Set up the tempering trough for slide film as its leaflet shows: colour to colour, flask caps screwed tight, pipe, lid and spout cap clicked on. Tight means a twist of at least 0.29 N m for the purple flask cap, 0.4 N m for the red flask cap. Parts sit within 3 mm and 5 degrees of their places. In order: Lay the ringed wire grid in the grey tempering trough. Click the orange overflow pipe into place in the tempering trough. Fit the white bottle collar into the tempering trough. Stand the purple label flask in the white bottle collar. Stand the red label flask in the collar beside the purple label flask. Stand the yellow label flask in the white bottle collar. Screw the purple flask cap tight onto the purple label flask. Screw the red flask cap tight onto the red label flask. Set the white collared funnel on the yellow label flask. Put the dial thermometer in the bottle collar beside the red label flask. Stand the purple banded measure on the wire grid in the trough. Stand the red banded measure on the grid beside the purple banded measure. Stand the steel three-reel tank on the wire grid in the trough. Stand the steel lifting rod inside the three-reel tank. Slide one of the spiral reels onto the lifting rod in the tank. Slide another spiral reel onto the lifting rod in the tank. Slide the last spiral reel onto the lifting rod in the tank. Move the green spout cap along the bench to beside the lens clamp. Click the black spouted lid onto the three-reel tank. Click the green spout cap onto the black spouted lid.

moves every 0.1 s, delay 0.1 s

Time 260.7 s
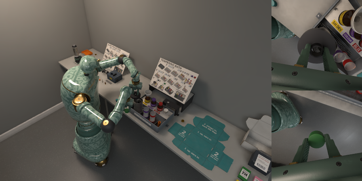C541 R486750479500600499597500476038e459713414 L504745528500600500597500476030e474694593

hold
L503502493
L508506485
L510508480500499499500
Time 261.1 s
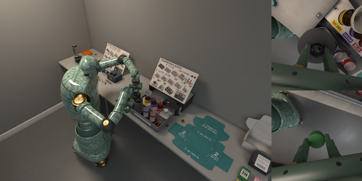C541 R486750479500600499597500476038e459713414 L505746527500600500597500476030e474694591

L510507481
L508505486
L506504490
hold
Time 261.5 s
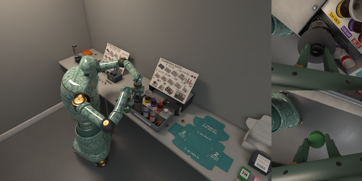C541 R486750479500600499597500476038e459713414 L509749519500600500597500477030e475697582

L500500498
hold
hold
L500502505
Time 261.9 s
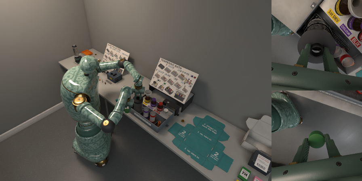C541 R486750479500600499597500476038e459713414 L510749518501600500597500477030e475698581

L501504510
L502507510
L501508506
L500510502
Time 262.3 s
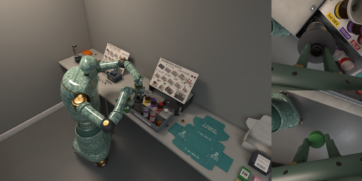C541 R486750479500600499597500476038e459713414 L511752521500600500597500477030e475699584

L499510501
hold
hold
L500503500
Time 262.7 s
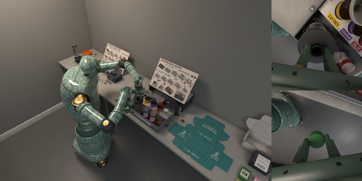C541 R486750479500600499597500476038e459713414 L511754521501600500597499477030e476700584

hold
hold
L500500501
L500497501
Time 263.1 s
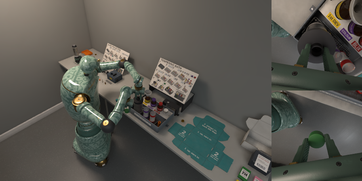C541 R486750479500600499597500476038e459713414 L511754521501600501597499477030e476701584

L500496502
hold
L500500501
L500503500
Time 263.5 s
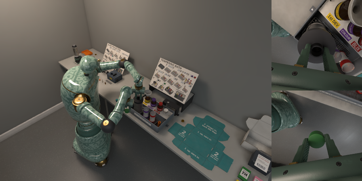C541 R486750479500600499597500476038e459713414 L511753522500600500597500477030e475700585

L500504500
L499504500
hold
hold
L500500500
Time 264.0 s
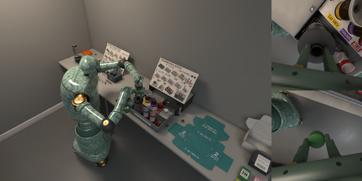C541 R486750479500600499597500476038e459713414 L511754522500600500597500477030e476701585

L499497500
L499496500
L499497500
L499501500
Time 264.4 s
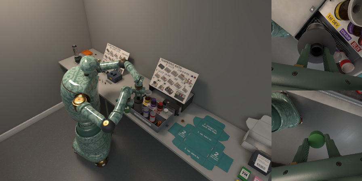C541 R486750479500600499597500476038e459713414 L511753522500600500597500477030e476700585

L499503500
L499504500
L500503500
L500502500
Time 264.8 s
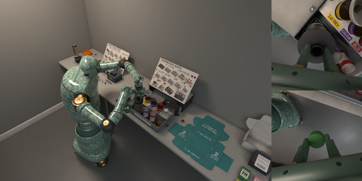C541 R486750479500600499597500476038e459713414 L511755522500600500597500477030e476701585

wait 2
L499499500
L499500500
L499503500
L499507500
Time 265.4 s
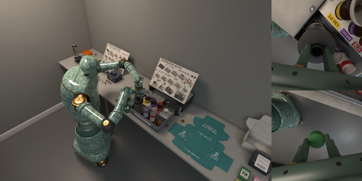C541 R486750479500600499597500476038e459713414 L511755521501600500597500477030e476701584

L500510500
L500510500
L499511500
L499514500
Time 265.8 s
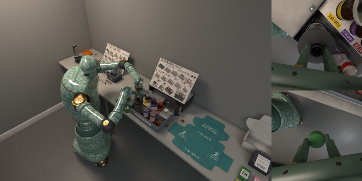C541 R486750479500600499597500476038e459713414 L511758521501600500597499477030e476703585

L500515500
L500513500
L500508500
L500502500
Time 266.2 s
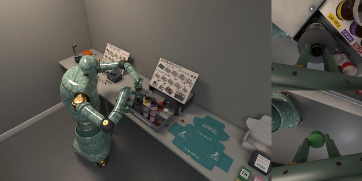C541 R485750479500600499597500476038e459713414 L511758521501600500597499477030e476703585

L499501500
L499501500
hold
hold
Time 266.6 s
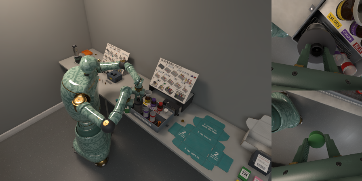C541 R486750479500600499597500476038e459713414 L511758521501600500597499477030e476703585

L499498499500500500500
L499496499
L499495499
L499495499
hold
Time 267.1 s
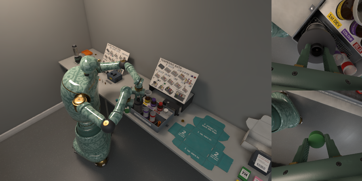C541 R486750479500600499597500476038e459713414 L511758521501600500597499477030e476703585

hold
hold
L499499500
L499500500
L499501501
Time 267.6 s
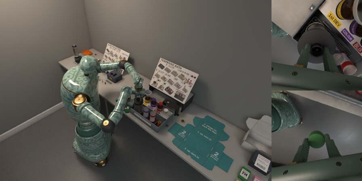C541 R486750479500600499597500476038e459713414 L511758521501600500597499477030e476703585

L499501501
hold
L499501500500500500500
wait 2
L500501500500500500515
hold
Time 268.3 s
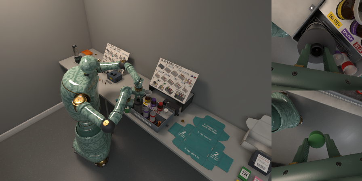C541 R486750479500600499597500476038e459713414 L511758521501600500597499477030e476703585

hold
hold
L499491501
L498476502
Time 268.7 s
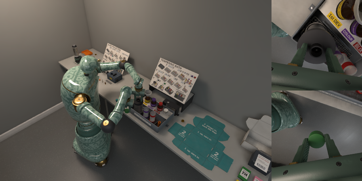C541 R486750479500600499597500476038e459713414 L511758521501600500597499477045e476703585

R503498507 L494465511
R509496518 L486463527
R517494531 L479472542500499500500
R523493541 L475486552500499501500
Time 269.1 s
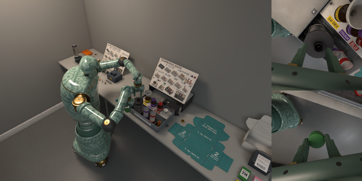C541 R488750482500600500597500476038e462713417 L508746526501600500597499477045e474696590

R527491546 L472496555
R528491548 L470500556500499501500
R527492547500499499500 L470500557
R526492546 L471500557501499501500
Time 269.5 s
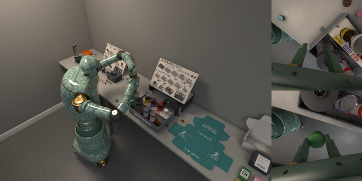C541 R498747500499600499597501476038e472709435 L497743548502600499598498478045e468692615

R524496543 L471500557
R521501537 L471500557
R515507526 L471500553501499501500
R509511514 L474500548
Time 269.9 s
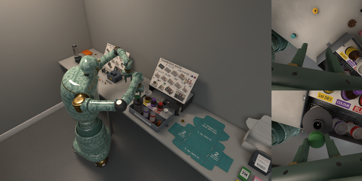C541 R508745517499600499597501477038e477706455 L486743571501600499598498479045e455694637

R504510505 L479500539
R501505501 L484500530
L490500519
L494500509
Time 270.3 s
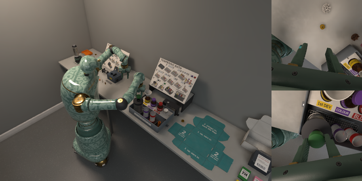C541 R511749521500600499597500477038e478708459 L477743588501600499598499480045e441697650

L498500502
hold
hold
R499503498
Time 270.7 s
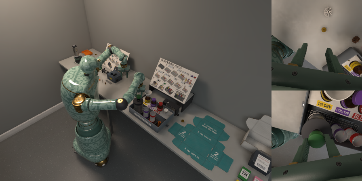C541 R511749521500600499597500477038e478708459 L476743590501600500598499480045e439698652

R498506496
R498510495
R499512497
R499513499
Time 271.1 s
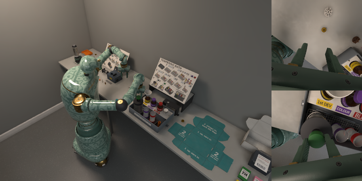C541 R510752520500600499597500477038e478710457 L476743590501600500598499480045e439698652

R499511500
R500506500
hold
hold
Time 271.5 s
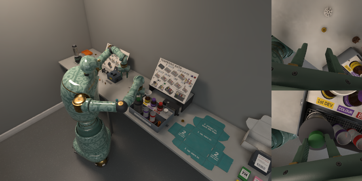C541 R510756520500600499597500477038e478713457 L476743590501600500598499480045e439698652

R500504500
R500508500
R500510500
R500509500
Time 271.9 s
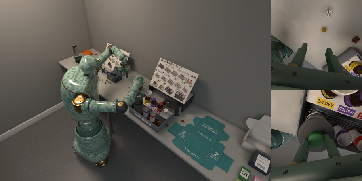C541 R510758520500600499597500477038e478714457 L475743590501600500598499480045e439698652

R500512500
R500516499
R500516499
hold
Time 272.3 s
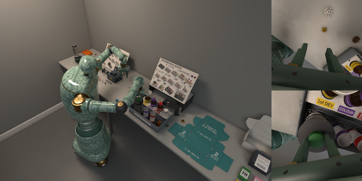C541 R510758520501600500597499477038e478715456 L475743590501600500598499480045e439698652

R501509500
R500503499
R500502499
hold
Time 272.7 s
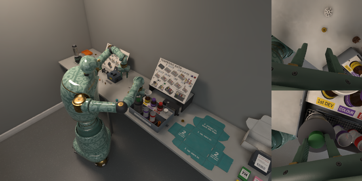C541 R510758520500600499597500477038e478714456 L475743590501600500598499480045e439698652

hold
R500502500
R500500500500500500500
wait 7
R500500500500500500515
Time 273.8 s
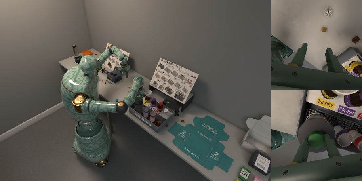C541 R510758520500600499597500477038e478714456 L475743590501600500598499480045e439698652

hold
hold
R499499500
hold
R499491500
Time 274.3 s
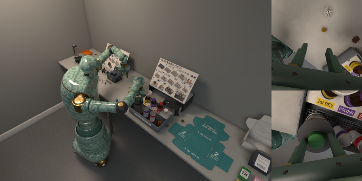C541 R510758520500600499597500477053e478714456 L476743590501600500598499480045e439698652

R500480499500500501500
R500466499
R499455500
R499452501
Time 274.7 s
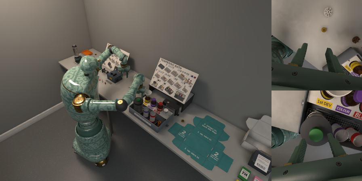C541 R511748519499600499597500477053e478709457 L476743590501600500598499480045e439698652

R498456501
R499466500
R499475499
R500485499
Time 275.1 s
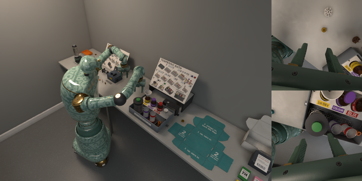C541 R510732520499600500597500477053e476697459 L476743590501600500598499480045e439698652

hold
hold
hold
R499500500
hold
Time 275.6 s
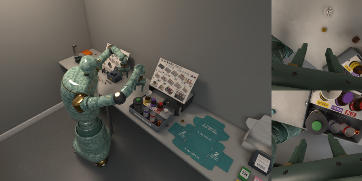C541 R510729520499600499597501477053e475694460 L476743590501600500598499480045e439698652

R499500500
R499500500
hold
hold
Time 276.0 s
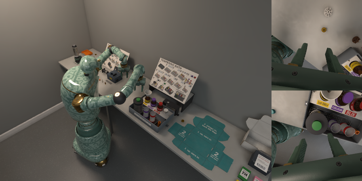C541 R510729520499600499597501477053e475694460 L476743590501600500598499480045e439698652

hold
hold
hold
hold
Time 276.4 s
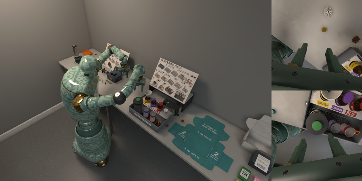C541 R510729520499600499597501477053e475694460 L476743590501600500598499480045e439698652

done
